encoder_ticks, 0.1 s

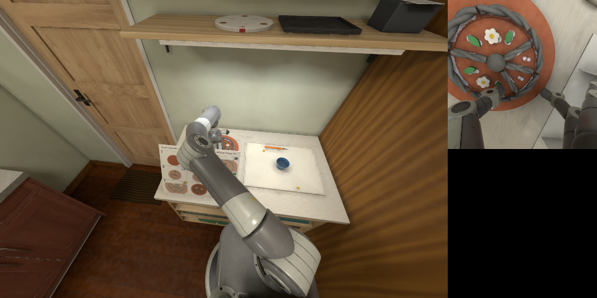R joints -54 74 -57 68 32 89 136, 645 289 908, -13 -3 -99, -96 -25 13, 70, tips 0 -47 174, 30 125 157, 0 46 177, -30 125 157. Torso joints 839. Base. Camera 16 164 1702, 63 6 -77, 10 -100 0
1433,2884,1399,2825,2409,3063,3600,70,0,-47,174,30,125,157,0,46,177,-30,125,157,839,0,0,2048

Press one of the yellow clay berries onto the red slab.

1434,2885,1400,2825,2407,3065,3599,71,0,-48,174,30,125,157,0,46,176,-30,125,157,838,0,0,2048
